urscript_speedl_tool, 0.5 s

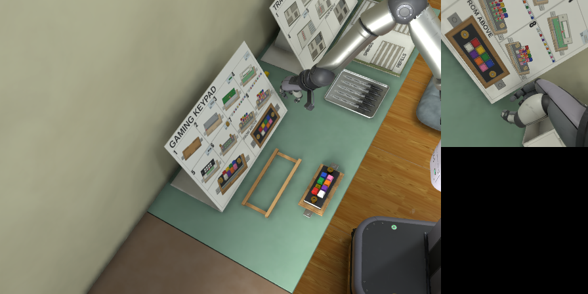R 103 1242 933, 6 99 10, -87 0 50, 12, tips 13 23 104, 13 57 105, 6 37 63, -9 34 55. Base. Camera 1312, -9 85 52, 99 10 0

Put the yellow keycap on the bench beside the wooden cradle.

speedl(in_tool([-0.152, 0.166, 0.020, -0.02, -0.08, -0.05]), a=5)
rq_move(219)
set_thumb([0.000, 0.000, 0.000])
set_index([0.000, 0.000, 0.000])
set_middle([0.000, 0.000, 0.000])
set_ring([0.000, 0.000, 0.000])
set_base([0.000, 0.000, 0.000])
